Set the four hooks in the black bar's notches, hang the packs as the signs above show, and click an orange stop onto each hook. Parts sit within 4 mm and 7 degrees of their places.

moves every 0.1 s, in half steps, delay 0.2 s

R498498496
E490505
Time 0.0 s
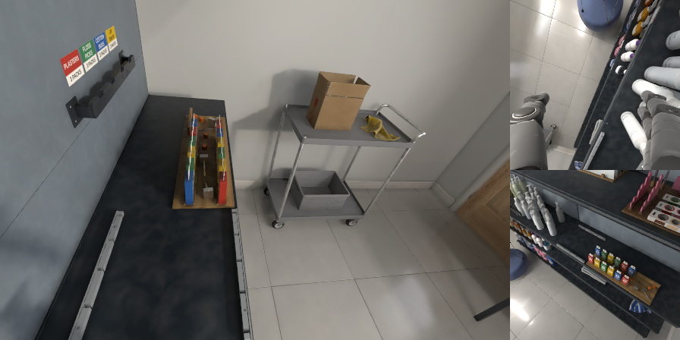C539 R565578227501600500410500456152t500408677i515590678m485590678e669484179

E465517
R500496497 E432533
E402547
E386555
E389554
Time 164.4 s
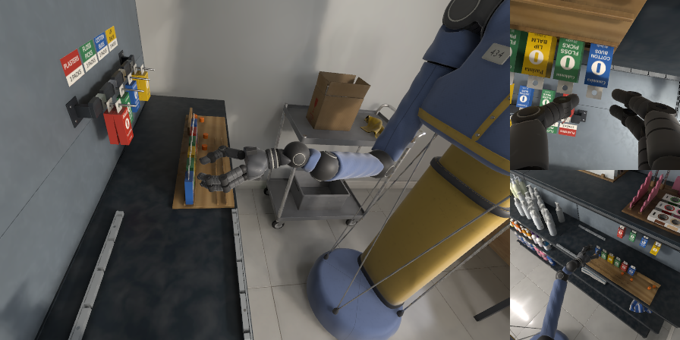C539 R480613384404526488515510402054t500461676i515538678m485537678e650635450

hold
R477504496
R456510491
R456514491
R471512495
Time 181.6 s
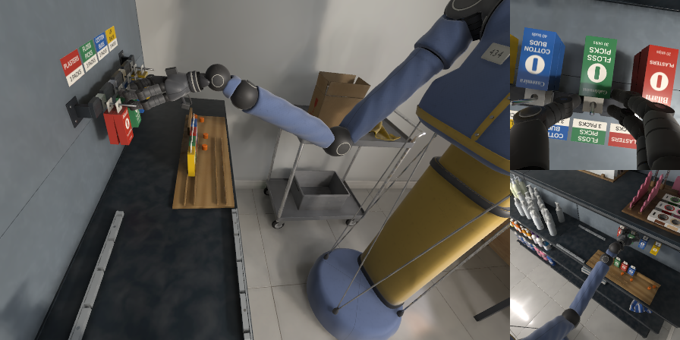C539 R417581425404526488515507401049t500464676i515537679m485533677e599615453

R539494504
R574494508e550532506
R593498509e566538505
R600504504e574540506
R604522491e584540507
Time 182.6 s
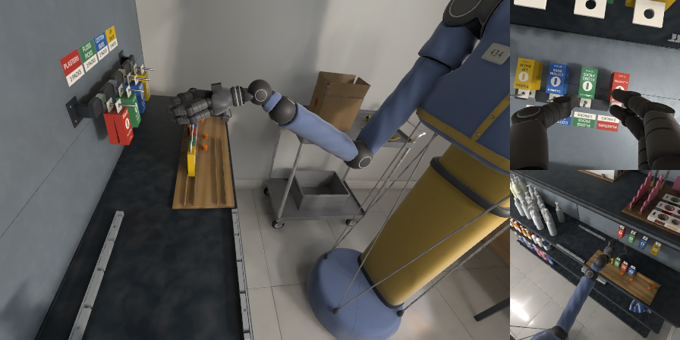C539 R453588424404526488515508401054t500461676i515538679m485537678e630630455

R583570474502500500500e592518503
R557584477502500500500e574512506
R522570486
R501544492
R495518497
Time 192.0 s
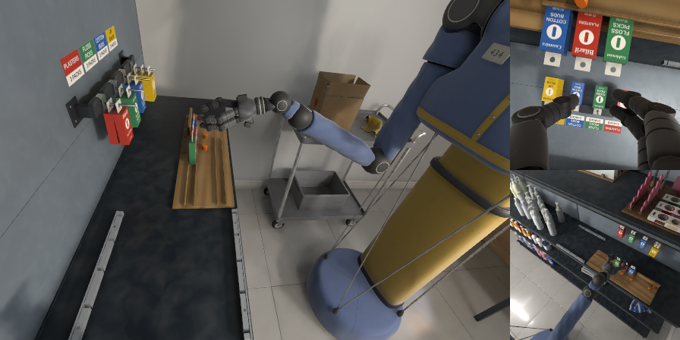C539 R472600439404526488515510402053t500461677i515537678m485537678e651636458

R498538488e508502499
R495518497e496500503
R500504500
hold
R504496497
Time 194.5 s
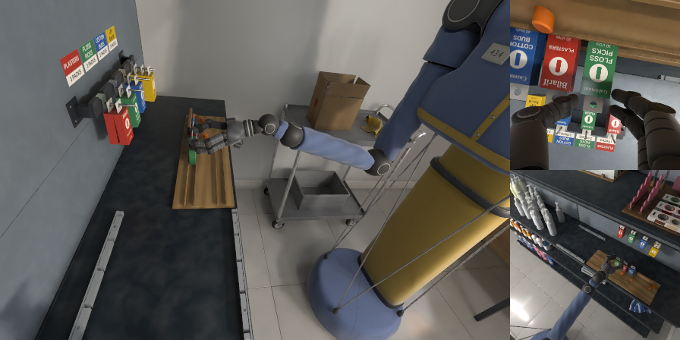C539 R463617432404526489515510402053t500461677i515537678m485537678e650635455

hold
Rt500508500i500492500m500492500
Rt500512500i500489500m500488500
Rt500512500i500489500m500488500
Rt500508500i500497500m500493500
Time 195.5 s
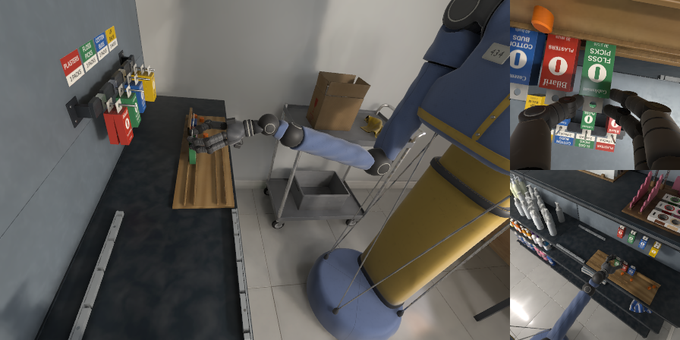C539 R463617432404526488515510402037t500470677i515532678m485526678e650635455

R475426496t500506499e450488490
R460410492498500500500
R454404489
R450402490498500498500e414474484
R450408492498500498500e416470481
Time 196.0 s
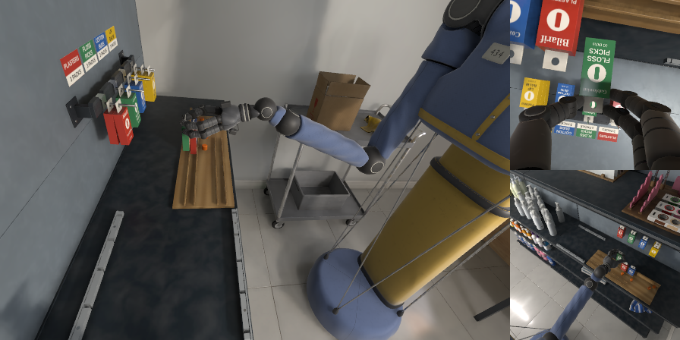C539 R456600431404525488515509402034t500471676i515532678m485524677e641633453

R444422491498500500500e417468485
R431446489498500500500e417464489
R433470489e430468491
R452486490
R476496492
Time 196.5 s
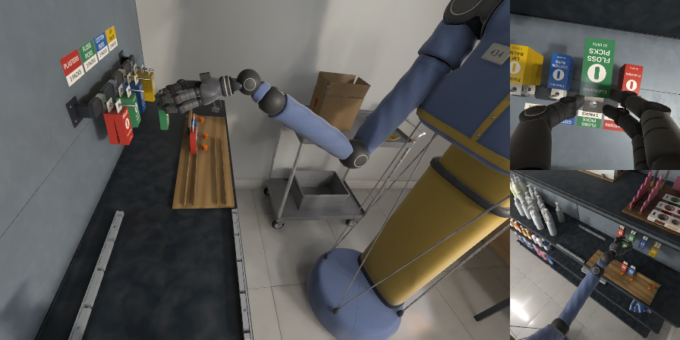C539 R439581428404526487515507401034t500471676i515532678m485524677e619625449

R493496495
hold
hold
hold
hold
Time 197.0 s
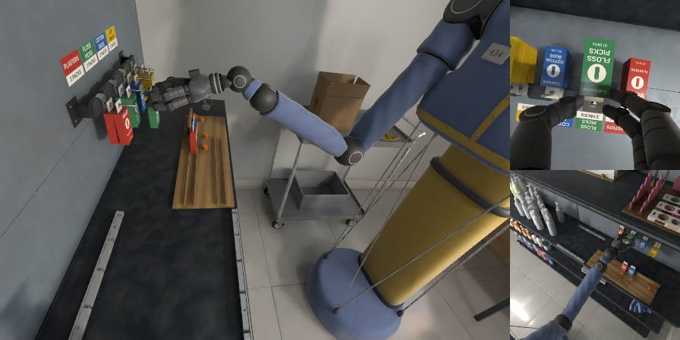C539 R433580427404526487515507401034t500471676i515532678m485524677e612622448

R485496496
R471494497498502500500
R467494495
R473498494
R477498494e477484494
R481496495e479486493
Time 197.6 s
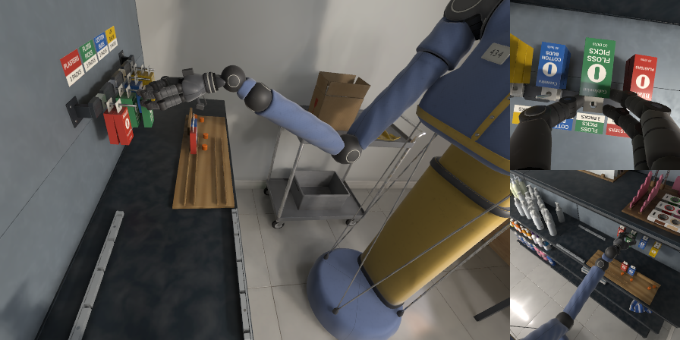C539 R428580427404526488515506401034t500471676i515532678m485524677e608619448

R491498495
R500496498
hold
hold
Rt500504499i500494499
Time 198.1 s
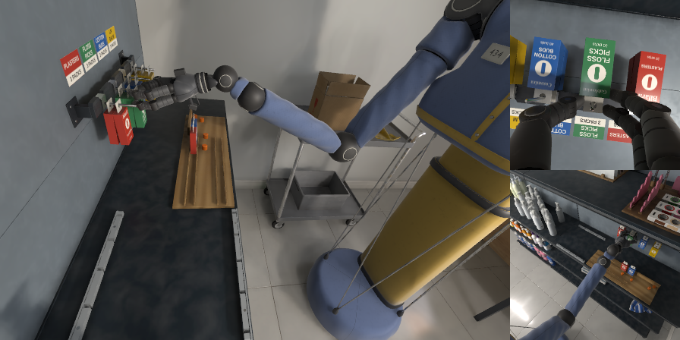C539 R423581426404526488515507401034t500471676i515532678m485524677e604617447

Rt500501500i500498500
Rt500499500i500501500m500501500
Rt500498500i500502500m500502500
Rt500497500i500503500m500504500
Rt500496500i500504500m500505500
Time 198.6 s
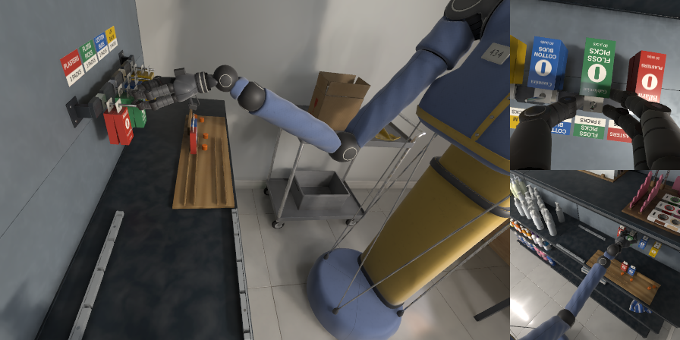C539 R423581426404526488515507401035t500470677i515532678m485524677e604617447

Rt500493500i500506500m500511501
Rt500494500i500503500
Ri500501500m500508501
hold
R508496499
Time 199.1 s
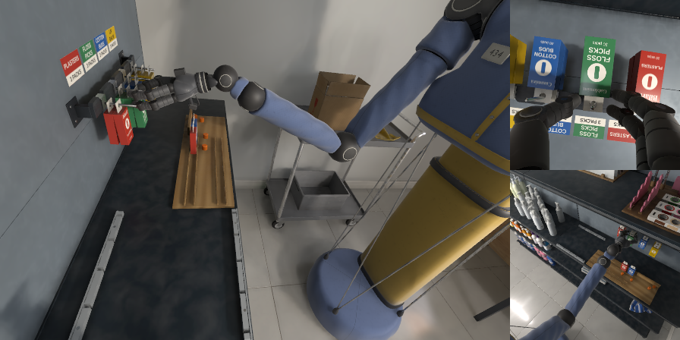C539 R423581426404526488515507401050t500463677i515538678m485533678e604617447

R537494504
R568496509e545526505
R586506518502500500500e564536510
R590516528e574538516
R589534538502500502500e581538523
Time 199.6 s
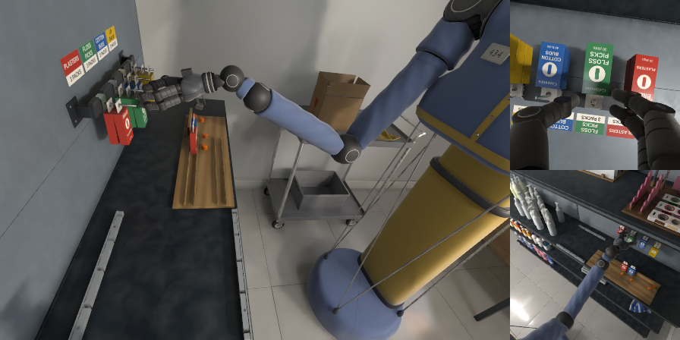C539 R430581427404526488515506401053t500461677i515538678m485537678e610621448

R588546544e588538528
R587550549502500500500e590536530
R587548547502500500500e590532532
R589548546502500502500e593528534
R582550545502500502500e591524534
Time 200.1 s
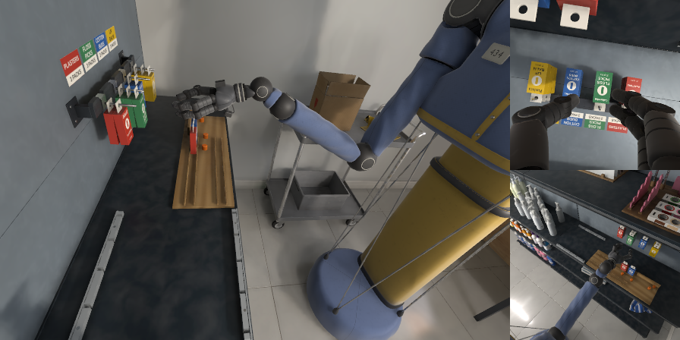C539 R454590438404526488514508401053t500461677i515538678m485537678e633631454

R563564538e578518532
R539576526502500500500e559512527
R512564512502500500500e531506515
R496540503e507502507
R495518497e498500502
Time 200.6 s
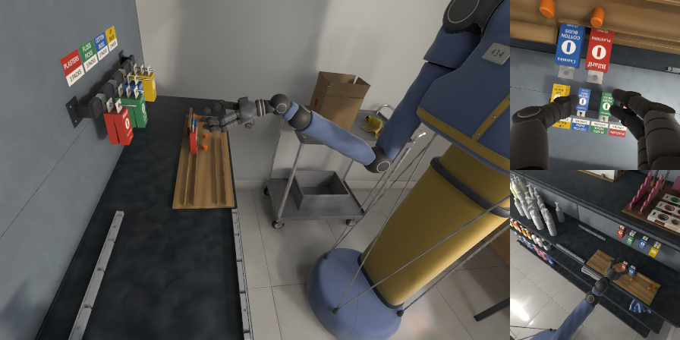C539 R472607449404526489514510402053t500461677i515538678m485537678e656637462

R500506498e498500502
hold
hold
hold
hold
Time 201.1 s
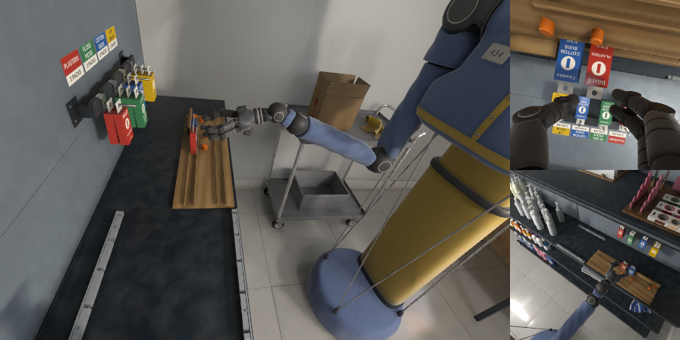C539 R471613450404526489515510402053t500461677i515538678m485537678e658637463

R477502494
R454508489
R454512489
R468512493e469494497
R481508497e479496497
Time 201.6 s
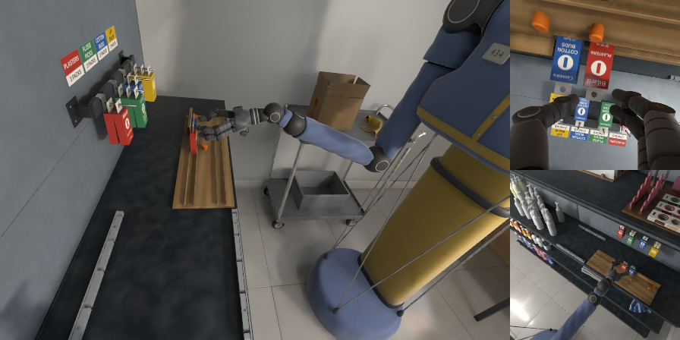C539 R466614449404526489515510402053t500461677i515538678m485537678e653637463

R491502497e486498500
Re492498501
R502498498
hold
hold
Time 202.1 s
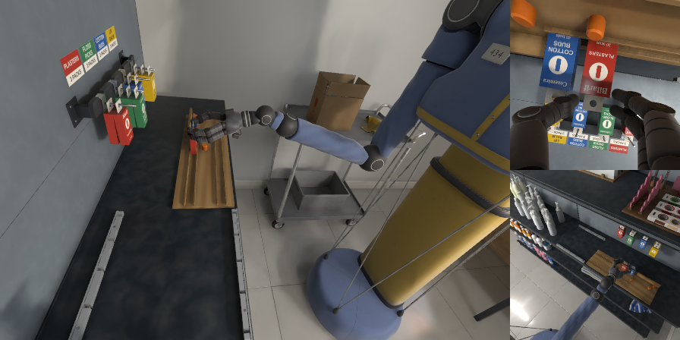C539 R460617448404526489515510402053t500461677i515538678m485537678e648636462

Rt500505500i500495500m500496500
Rt500512500i500487500m500488500
Rt500512500m500488500
Rt500512500i500487500m500488500
Rt500501499i500498499m500501500
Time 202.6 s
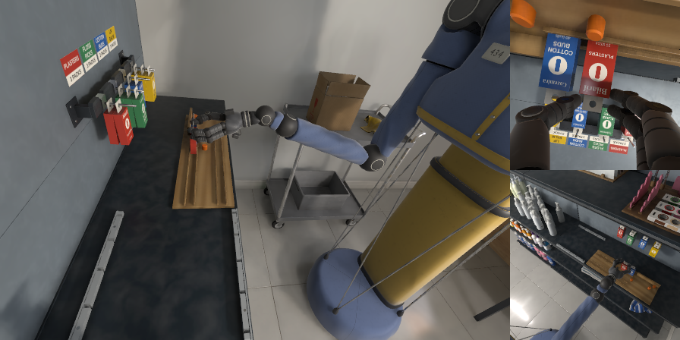C539 R460617448404526489515510402041t500468677i515532679m485531678e648636462

Rt500503498i500495497m500502499
R502494498t500504498i500494497m500502499
R502476498t500508498i500491498m500497499
R501456492500498500500
R494440461e471492474
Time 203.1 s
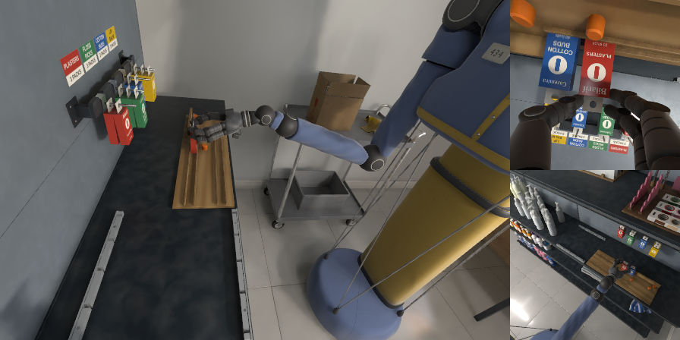C539 R460616448404526489515510402037t500470677i515531678m485527677e648636462

R486432427e459486448
R481428408498500500500i500490498e454482439
R478428402e450478439
R478430404498502500500e448476442
R481430408e448474442
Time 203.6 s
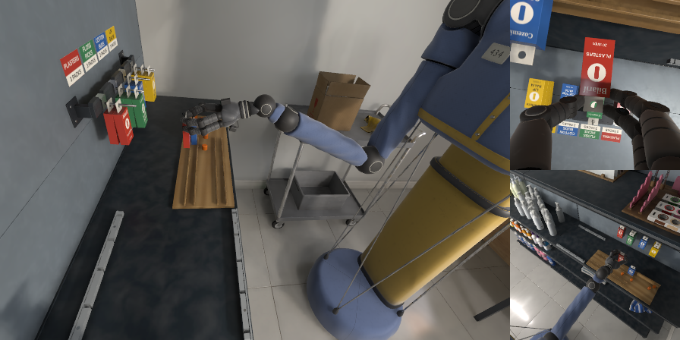C539 R456600432404526487516509402034t500471677i515532679m485524677e641633453

R479428410498500500500e439474472
R472432413e426472496
R450450431e419466491
R435468448498500498500
R444482469
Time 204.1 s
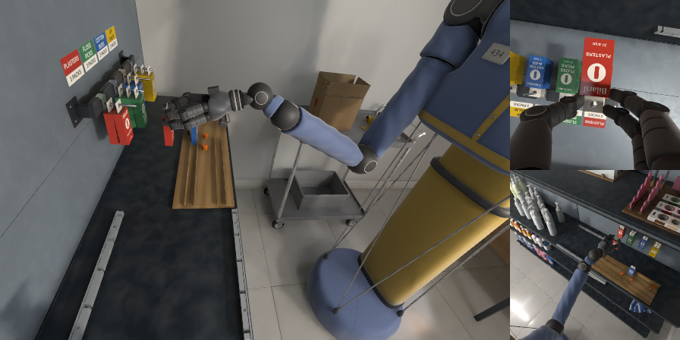C539 R448583408404526487515508401034t500471677i515531679m485524677e625626443

R465492485
R488496498
R498494500
hold
hold
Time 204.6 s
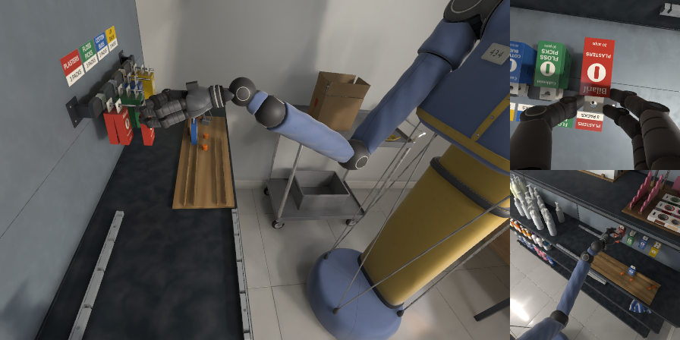C539 R437580403404526487515507401034t500471677i515531679m485524677e613620440

hold
R485498496500500502500
R469496497
R465496496
R471496495e472482492
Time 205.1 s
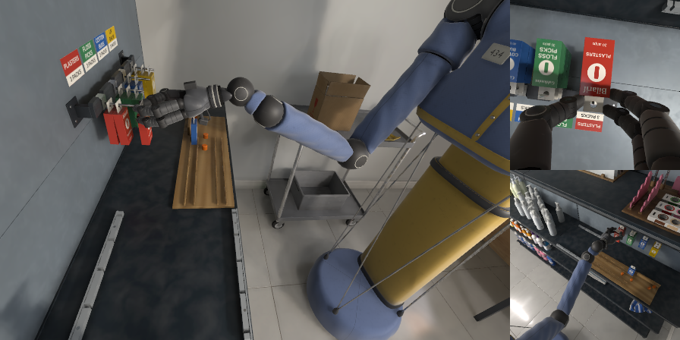C539 R434580403404525487515507401034t500471677i515531679m485524677e612619440

R477498494e478484491
R483498493e481488495
R491496497e486492498
hold
R502496500
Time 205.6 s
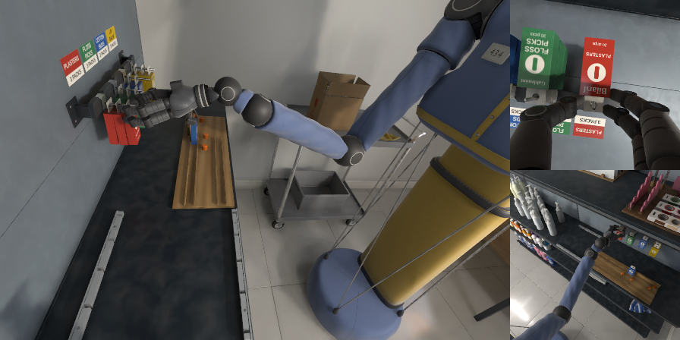C539 R427581401404525487515507401034t500471677i515531679m485524677e606616439

hold
hold
hold
Rt500504499i500493498
Rt500501500i500497500
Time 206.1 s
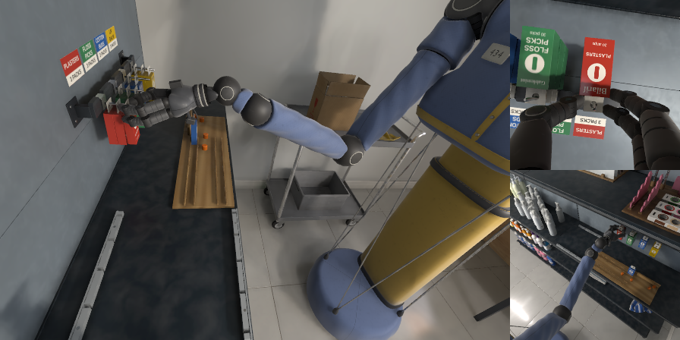C539 R426580402404525487515507401034t500471677i515531679m485524677e605615439

Rt500499500i500501500m500501500
Rt500498500i500502500m500503500
Rt500497500i500503500m500504500
Rt500496500i500504500m500505500
Rt500492499i500507499m500510500
Rt500493500i500503499m500509501
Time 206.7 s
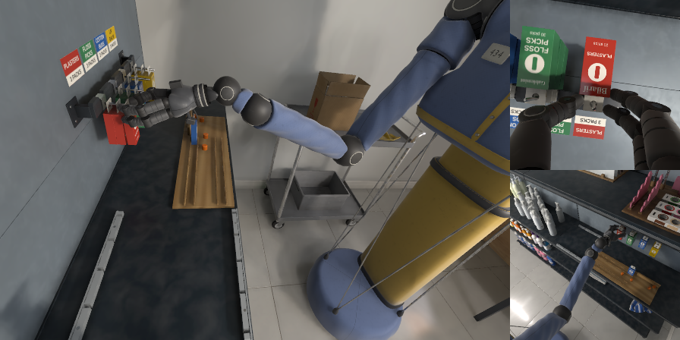C539 R426580402404525487515507401039t500469677i515534679m485526677e605615439

Rm500507501
Rm500504501
R510496498m500502500
R541496503
R576496516e551532512
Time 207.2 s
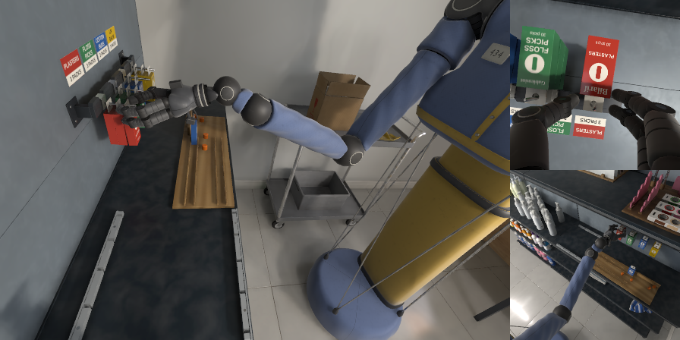C539 R426580402404525487515507401054t500461677i515538678m485536678e605615439

R586504543502500502500e565540526
R576516571e566540542
R566528593e564540554
R560534604502500500500e564538558
R558536606
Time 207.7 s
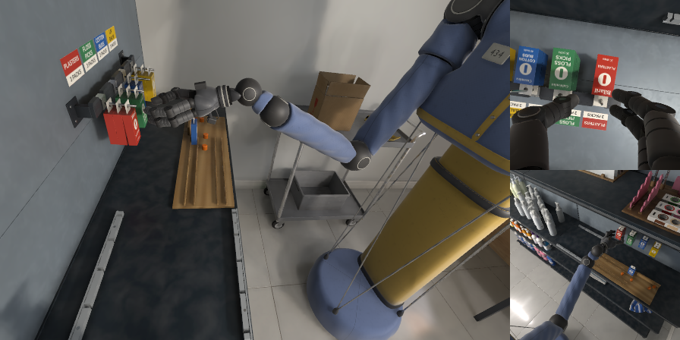C539 R441582409404525487515508401054t500461677i515538678m485537678e619624444

R559536604502500502500
R559536604e567528564
R559534604502500502500e565522562
R557534604e564518567
R555538602e562514571
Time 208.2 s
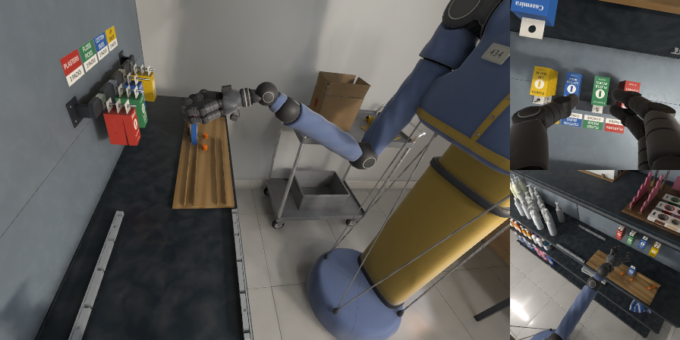C539 R458593440404525488515509402054t500461677i515538678m485537678e638633461

R538556587502500500500e555510562
R521570567e540506548
R504562536
R493538509
R493516497
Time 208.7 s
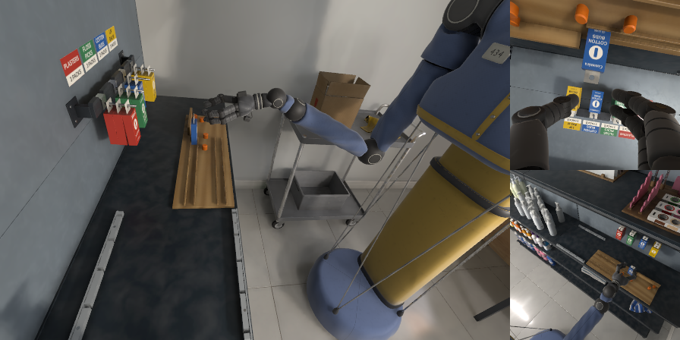C539 R469605463404525488515511402054t500461677i515538678m485537678e654637477

R499504496
hold
hold
hold
hold
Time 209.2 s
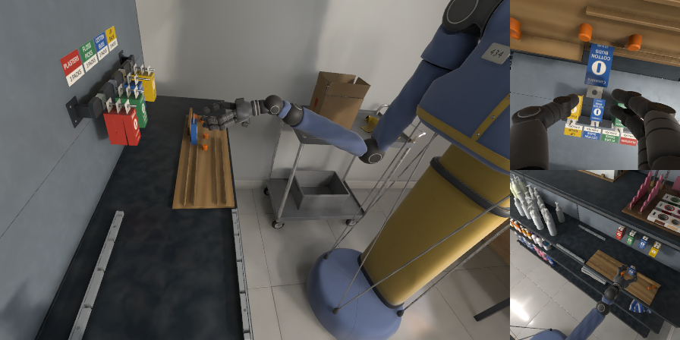C539 R468613466404525488515511402054t500461677i515538678m485537678e655637478

R477502494
R454510491
R454512491e456494489
R468512493e470494489
R485508494
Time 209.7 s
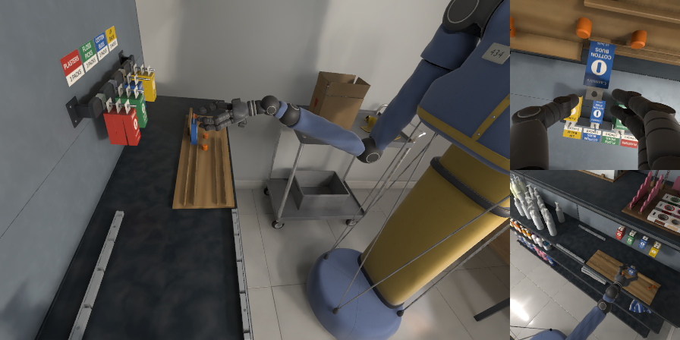C539 R463614465404525488515511402054t500461677i515538678m485537678e650636478

R493502497
hold
R500496498
hold
R502498498
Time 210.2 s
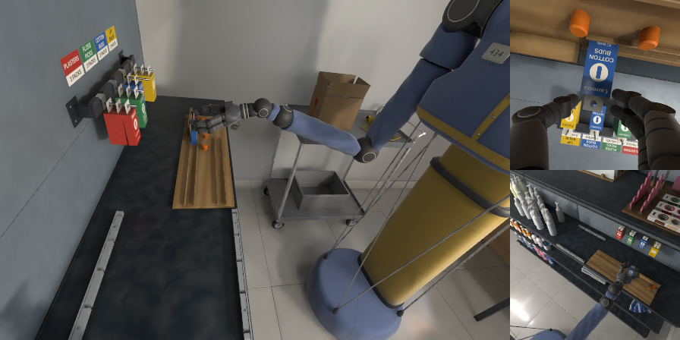C539 R458617464404525488515511402054t500461677i515538678m485537678e646636477

hold
hold
Rt500509500i500491500m500492500
Rt500513500i500488500m500488500
Rt500513500i500487500m500488500
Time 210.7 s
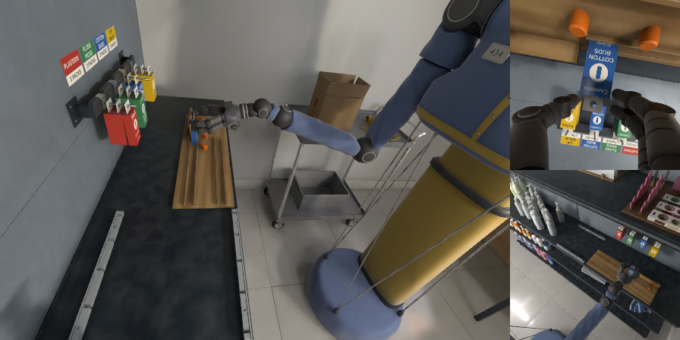C539 R457617464404525488515511402054t500461677i515538678m485537678e646636477

Rt500504500i500497500m500489500
Rt500502498i500497498m500501499
Rt500505497i500494497m500502499
R504486499
R504468497500500498500t500507499i500492499m500499500
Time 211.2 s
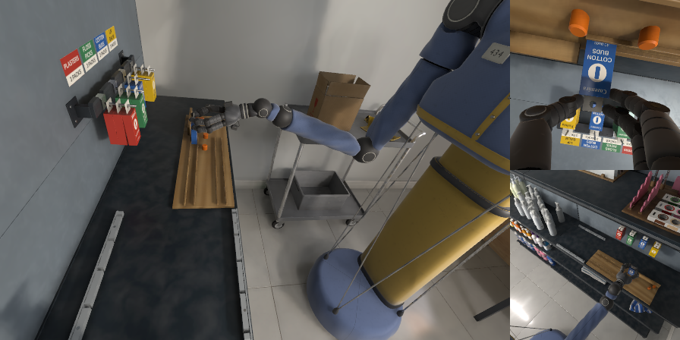C539 R458617464404525488515511402036t500469677i515532679m485525678e646636477

R495444493498500498500t500506499i500492499
R477424483e449488486
R463410474498502500500i500491498e429484477
R456404469e421478478
R454404469498500498500e418474481
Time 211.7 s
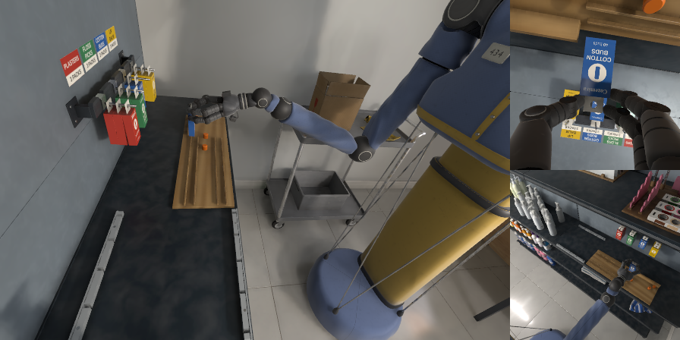C539 R455607463404526488515510402035t500471676i515532679m485525677e640634476

R453406473496500499500e416470481
R445422474e416468483
R431444477e417464485
R434468482e429466489
R454488489
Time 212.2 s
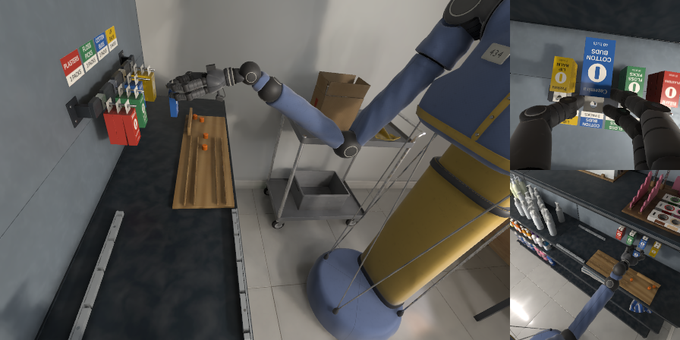C539 R439582455404526488514507401035t500471676i515532679m485525677e619627470

R477496494
R493494497
hold
hold
R502498500
